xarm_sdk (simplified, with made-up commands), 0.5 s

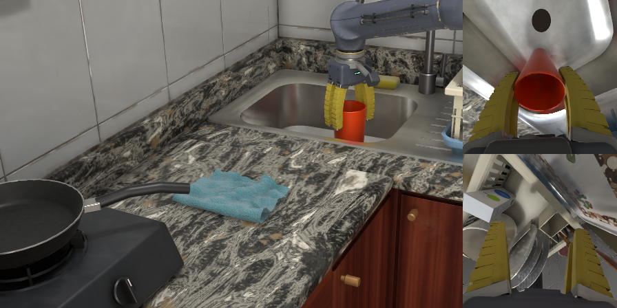R 639 0 1133, 0 0 -100, -3 -100 0, 110. L 750 429 918, 0 0 -100, 37 -93 0, 70. Camera -750 882 1575, 90 -10 -43, -14 -99 -6
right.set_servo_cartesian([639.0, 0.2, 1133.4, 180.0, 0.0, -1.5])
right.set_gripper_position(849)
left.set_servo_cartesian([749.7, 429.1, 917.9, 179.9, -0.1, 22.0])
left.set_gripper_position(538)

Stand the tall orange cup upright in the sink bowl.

left.set_servo_cartesian([749.5, 429.1, 905.6, 179.9, -0.1, 22.0])
left.set_gripper_position(526)
